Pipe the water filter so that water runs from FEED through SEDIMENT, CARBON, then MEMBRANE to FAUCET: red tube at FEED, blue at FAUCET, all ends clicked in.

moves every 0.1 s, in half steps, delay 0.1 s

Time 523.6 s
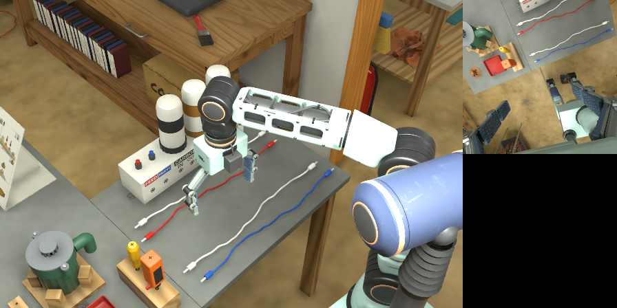C547 R495741444500600500579500561138e578682416

hold
B502498501
B508492505
B515485510
B522478514
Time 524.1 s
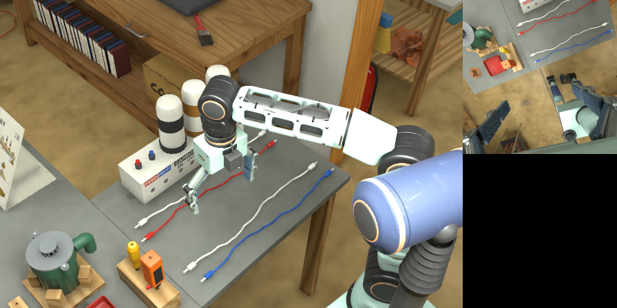C547 R495740445500600500578500562138e578682417

B528473517
B531470520
B532469521
B532469520
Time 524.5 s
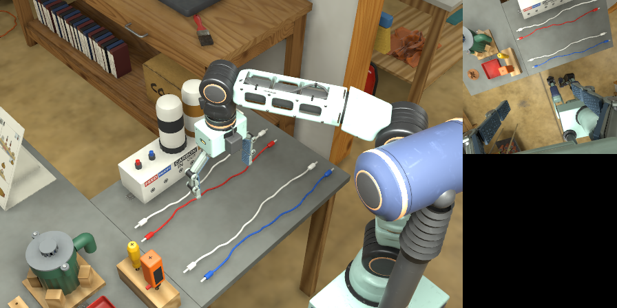C547 R495741458500600500575500566138e579682432

B530472519
B525476516
B519482512
B512488508
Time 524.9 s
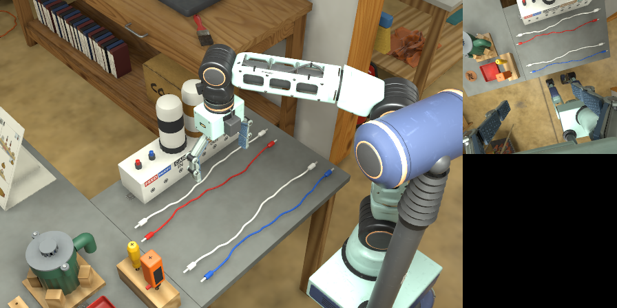C547 R494741469500600500571500570138e579682449

hold
hold
hold
hold
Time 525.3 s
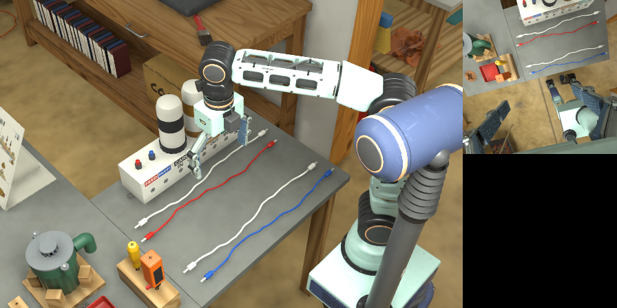C547 R494740471500600500571500571138e579682454

hold
hold
R504508512500504500460
R506518527502508500460
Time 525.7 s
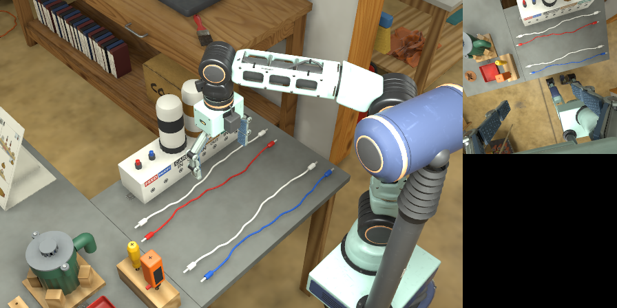C547 R494741471500600500571500571138e579682453

R511534549502516500460
R514548567504522501460
R518556582504526501460
R521560586504528499460
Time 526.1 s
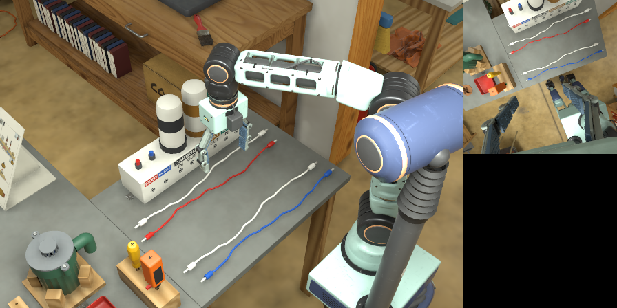C547 R497749483500600502580499561099e580682454

R521562588504528499460
R519560586506528501460
R518558584506528501473
R520560584506528499500
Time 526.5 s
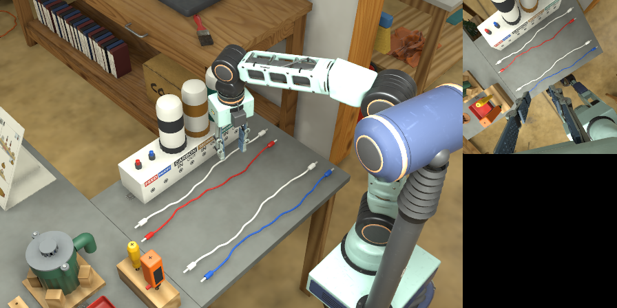C547 R502763502501600505591497541041e578682457

R521560586506528499500
R521562590506528501500
R521560588506528501500
R518558584506528501500
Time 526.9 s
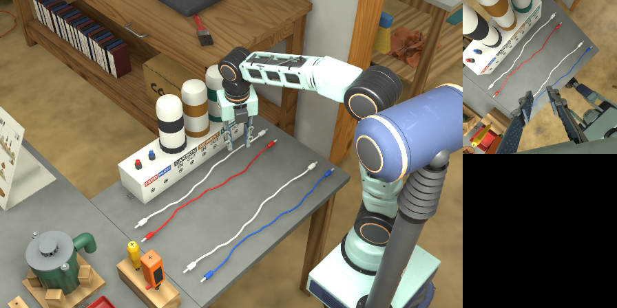C547 R506777522503600507598496521036e571684462

R518558582506528501500
R518560584504528501500
R518560584504526501500
R518558584506526499500
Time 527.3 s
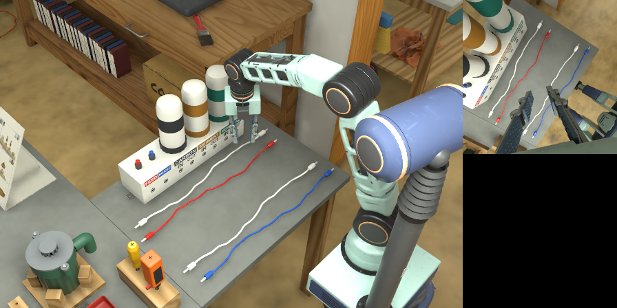C547 R511790540504599509600496499036e562687470

R520558584506528499500
R518558584506528501500
R519560586506528501500
R521562586506528501500
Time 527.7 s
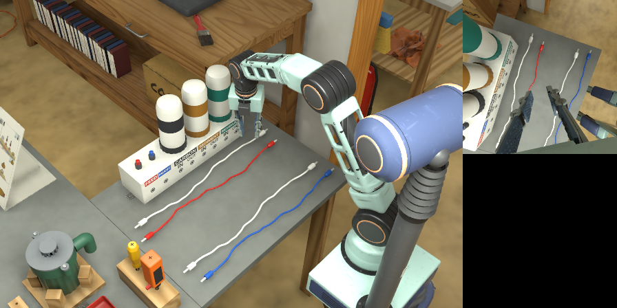C547 R515803559507599512597495478036e553695481

R521562588506528501500
R518558584506526501500
R518558584506526501500
R518560584506528501500
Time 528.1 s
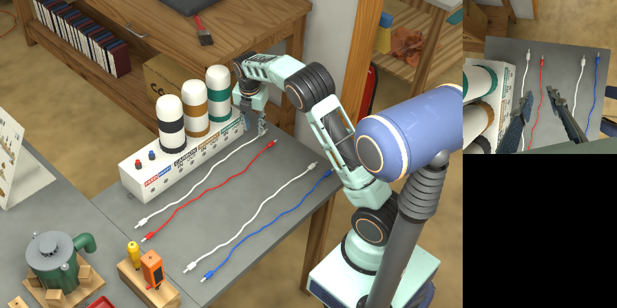C547 R520816578510599513591497458036e545706495

R521562586506528501500
R521562586506528501500
R518558582506528501500
R515552575506524501500
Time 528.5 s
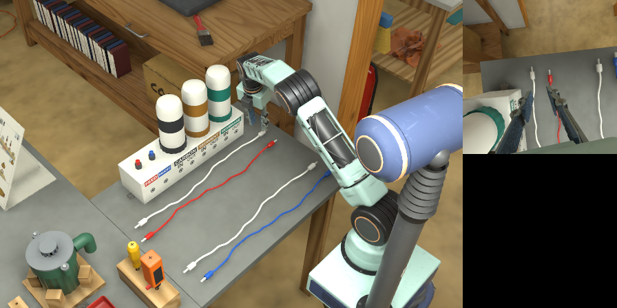C547 R525830597513598514579498439036e541722509

R512538555504518501500
R507522533504510501500
R502510516
hold
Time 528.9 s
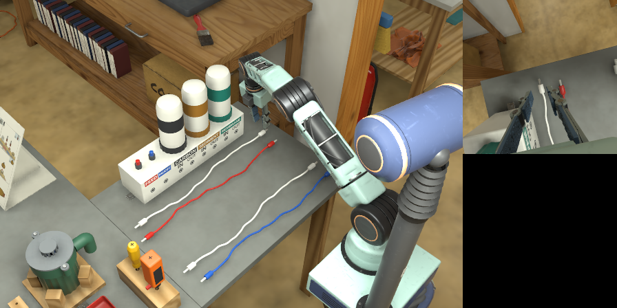C547 R527837607514598515571500430036e541736518

R498498500500500500500
hold
R500500500
R500502500
R500512498
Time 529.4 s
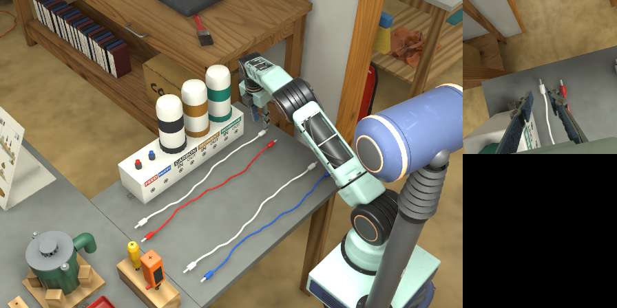C547 R527837607514598515571500430036e541737519

R499526494
R499542492
R499550494
R499548494
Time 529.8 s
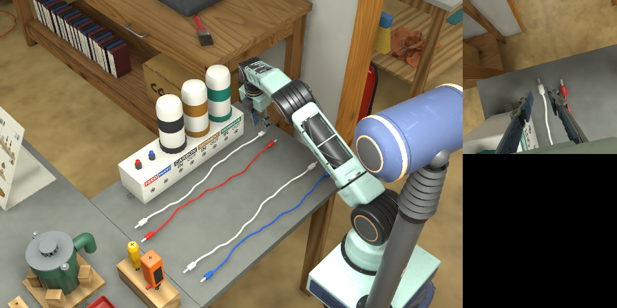C547 R527843607514598515571500430036e540738519

R500536498
R500522500
R500512500
hold
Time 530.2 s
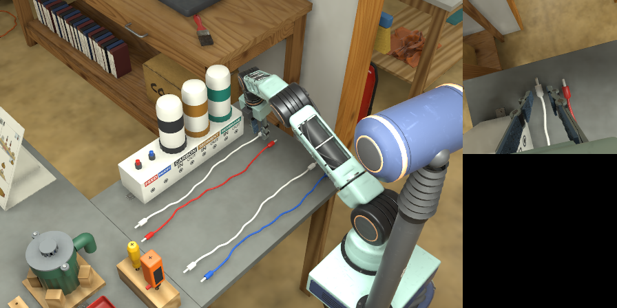C547 R527851606515598515571500430036e539743520

hold
R500502500500502500464
hold
hold
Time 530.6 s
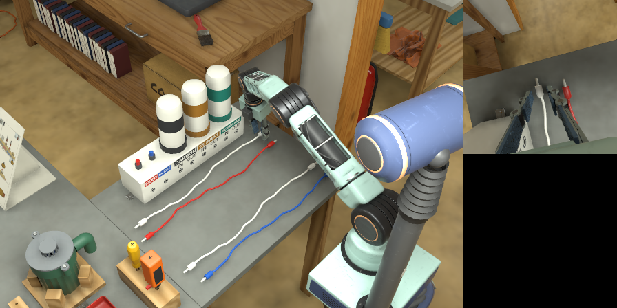C547 R527851606515598515571500429035e539743520

hold
hold
hold
R500496500500496500500
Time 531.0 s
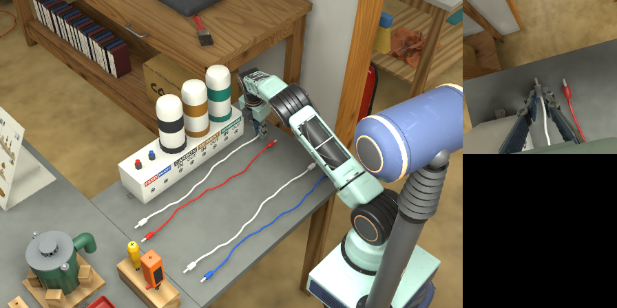C547 R527851606515598515571500429015e539743520

R500488500500492500500
R500474500500486500500
R500462498500478500500
R501456492500470500500
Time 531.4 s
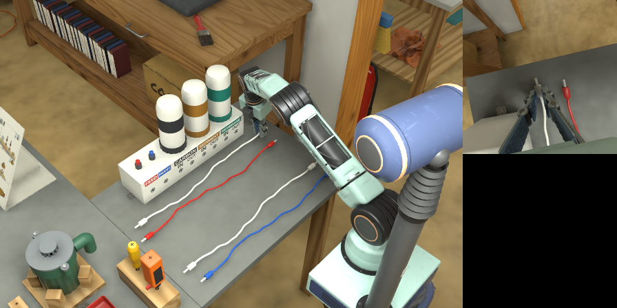C547 R527849606514598516575500434014e540740520

R501460482500466500500
R504466469500464500500
R504470457498464498500
R503472451498464498500
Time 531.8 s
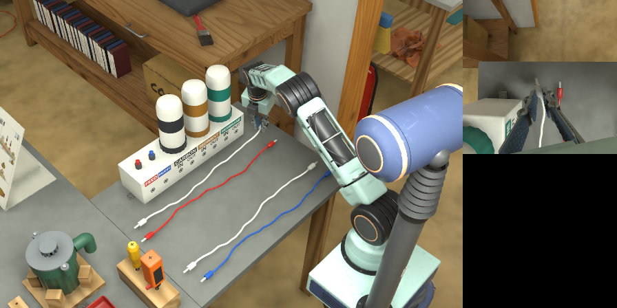C547 R527840602509598519589501455014e543728515

R503476449498464500500
R503478449500464500500
R503480451500466500500
R497484454498464498500
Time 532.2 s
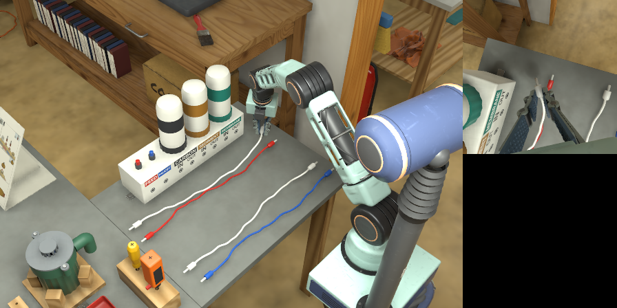C547 R528834591504598521598501481014e548715508

R486490460498462498500
R473500466498464500500
R464510473500466500500
R458516478500464500500
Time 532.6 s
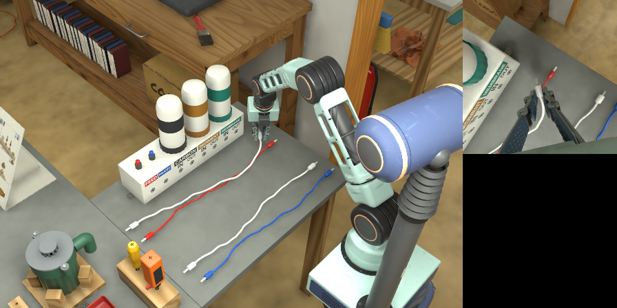C547 R525832582498598521600500509014e552708504

R455520480500464500500
R458520488498464500500
R461518498500464502500
R467518509500464502500
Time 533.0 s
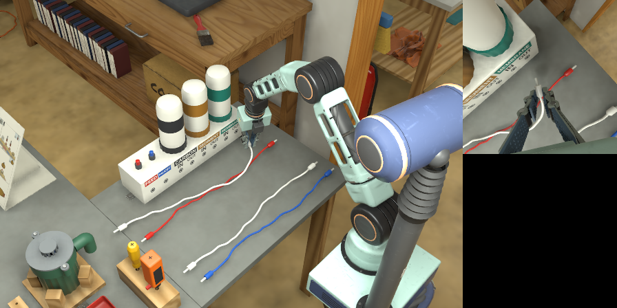C547 R515836578493598519593500536014e552710506

R474520516500464500500
R477518522500464500500
R479516519500468502500
R482512517500474502500
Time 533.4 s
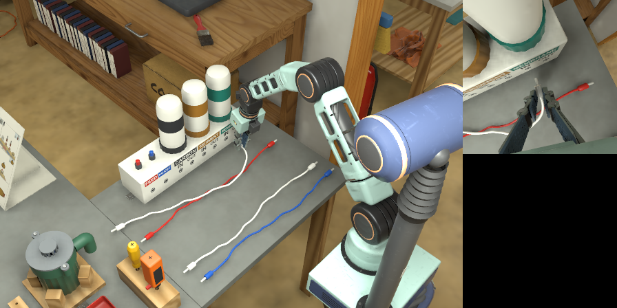C547 R509840581488598516580500560014e554716513

R488508512500482500500
R495506505500490500500
R498502502
hold
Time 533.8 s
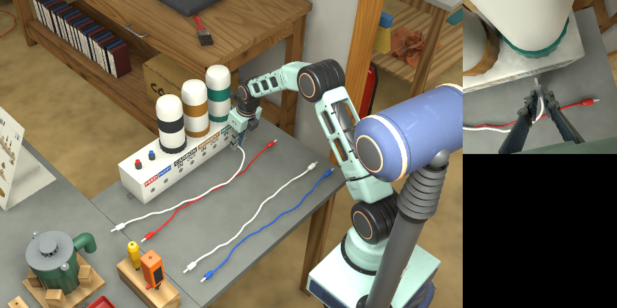C547 R506843584485598514570500571014e556719517

hold
hold
R496500503
R493500505
R491500507500502500500
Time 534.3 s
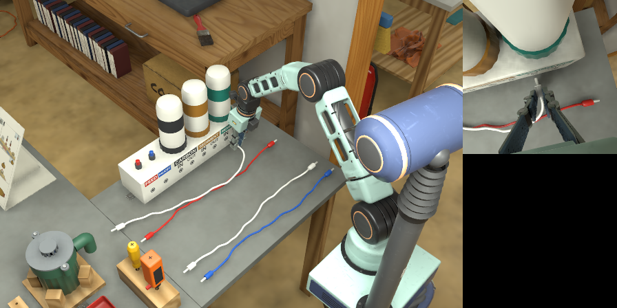C547 R506843584485598514570501571014e556720517

R491498509
R490498512
R488500512
R491500509502500500500
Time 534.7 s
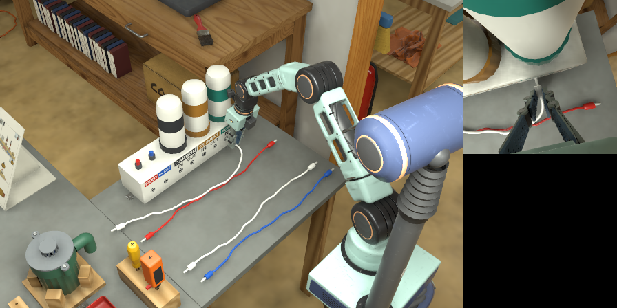C547 R504843586485598514571501571014e554721518

hold
hold
hold
R486498514
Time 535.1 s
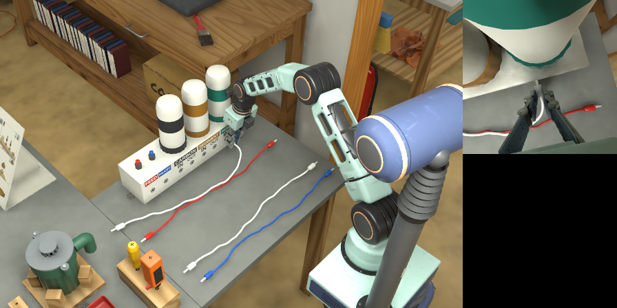C547 R503843586486598515571500571014e553722518

R475498524503500504500
R472498528505500505500
R470498531507500507500
R474498528
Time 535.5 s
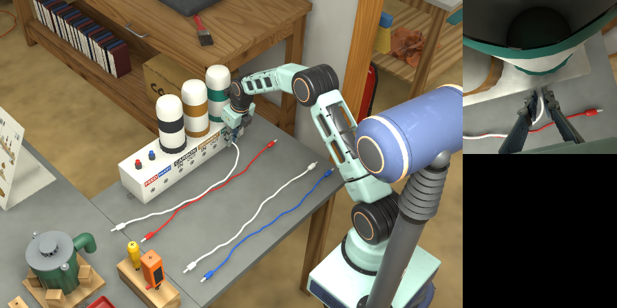C547 R501843589485598514571501571015e552725519

R474498526
hold
hold
R486498514507500503500
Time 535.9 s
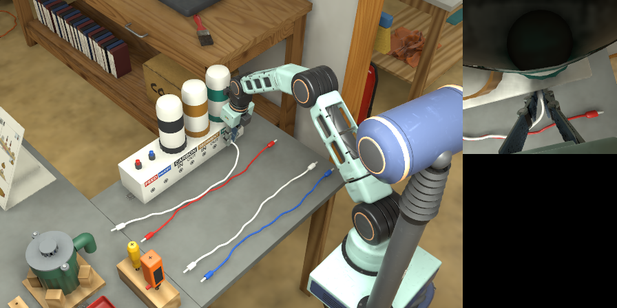C547 R500843589485598514571501571014e552726520

R493498507504500501500
R498498502502500500500
R502498498
hold
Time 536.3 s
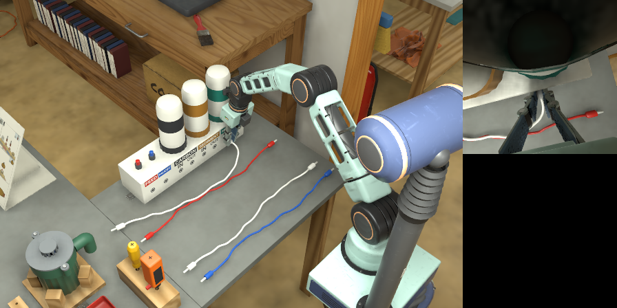C547 R500843589486598514571500571014e552725519

hold
R502498498500500502521
hold
R502498498500500500500
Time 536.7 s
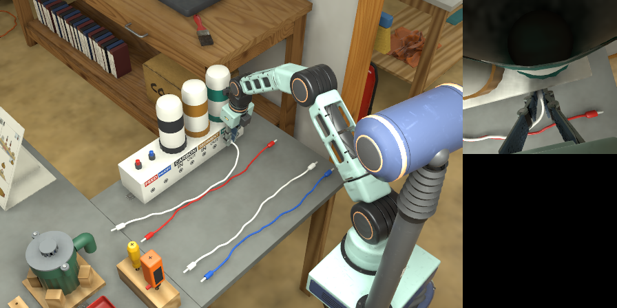C547 R500843589485598515571500571016e552725519

R500500500
hold
hold
R500498500
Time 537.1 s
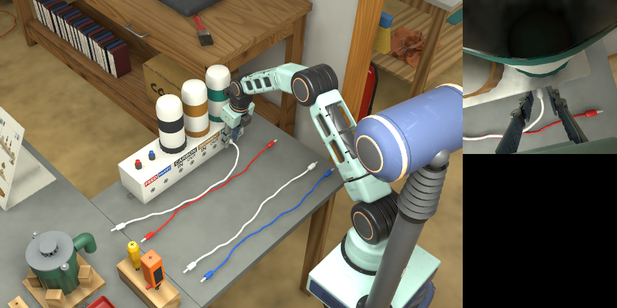C547 R501843589485598515571500571036e552725519

R503488495500498500500
R506474489500496500500
R507456477500492500500
R502448461500486500500
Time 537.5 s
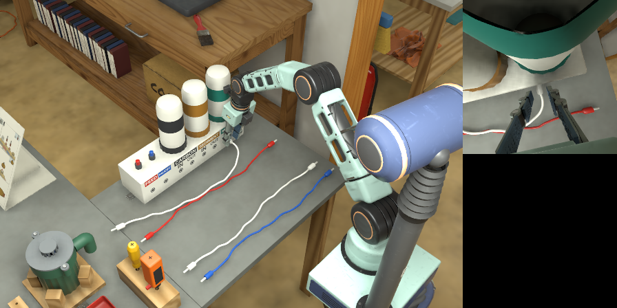C547 R502839587485598514569500572036e553722518

R486458443500478500500
R467474428500472500500
R454486418500470498500
R449492413500468498500
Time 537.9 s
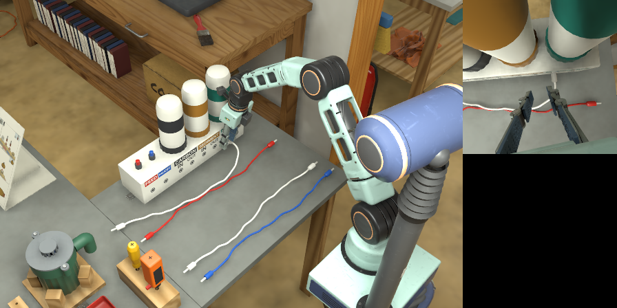C547 R497831574482598512555500583036e556713511

R449494414498468500500
R445494413498466500500
R441496414500466500500
R435500415500466500500
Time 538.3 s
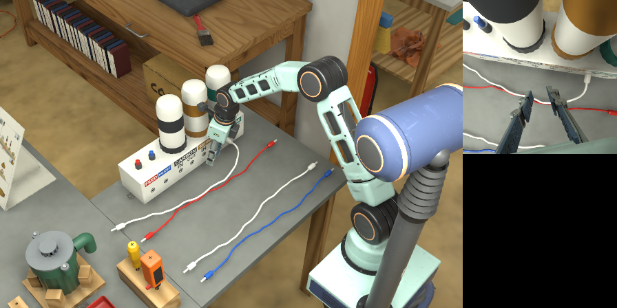C547 R485829554480598507532499595036e554708505

R432504423498468500500
R428506424498468500500
R426508424500466500500
R428506426500466500500
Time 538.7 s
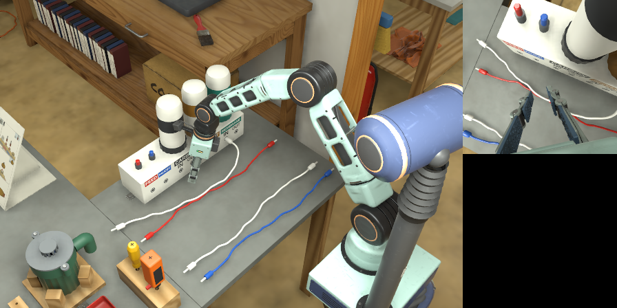C547 R470830537479598502508500600036e548710502

R426508426500466500500
R425508430500468500500
R422506437500468500500
R420506449500468500500
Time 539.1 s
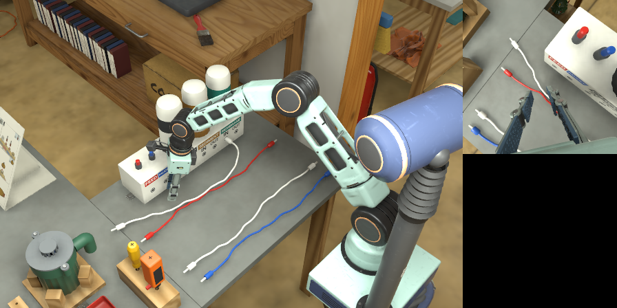C547 R453832521480598497482500598036e538715499

R411506457498468502500
R406508463498468502500
R408506467500470500500
R413506470500472502500
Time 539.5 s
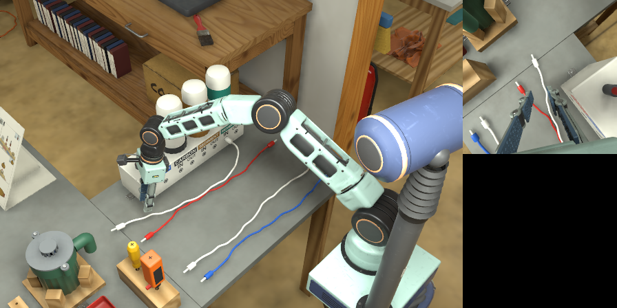C547 R434833512482598491459501591036e526728498

R434504477500478502500
R460502488500486502500
R481498495
hold
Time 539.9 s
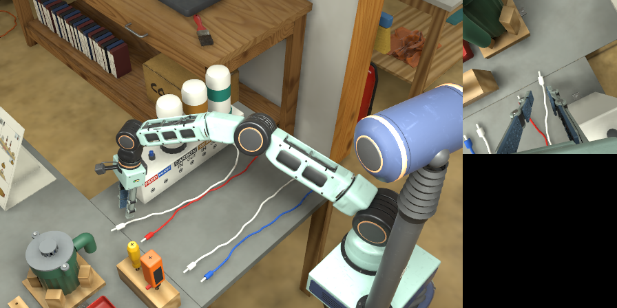C547 R421834508483598488446501584036e516743494

R498500502
hold
hold
R494514499
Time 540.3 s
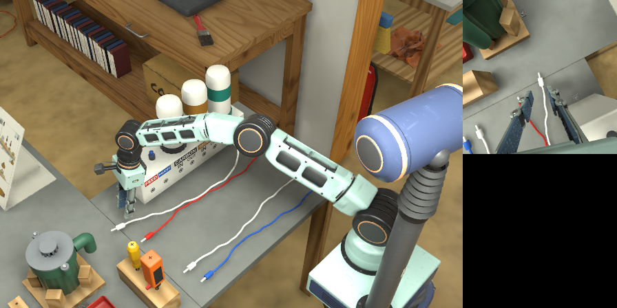C547 R421834508483598489446500584036e515744494

R488530500
R482554499500502500500
R479564497
R485560496
